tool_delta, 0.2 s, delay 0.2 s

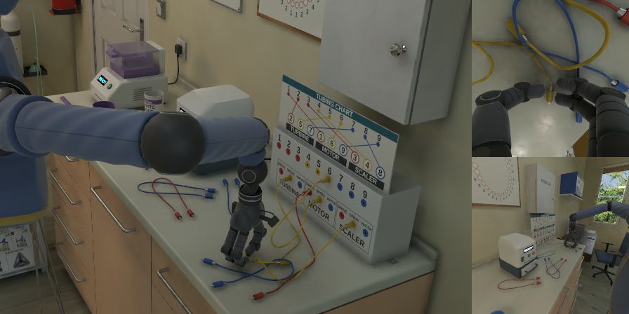R 76 995 1443, -1 100 0, -58 -1 -81, 17, tips 0 -20 158, 15 19 159, -15 19 159. Base. Camera 1909, 2 44 90, 100 -5 0

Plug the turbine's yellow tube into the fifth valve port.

R500500511501501499502t500499501i500500501m500501501 B500500500
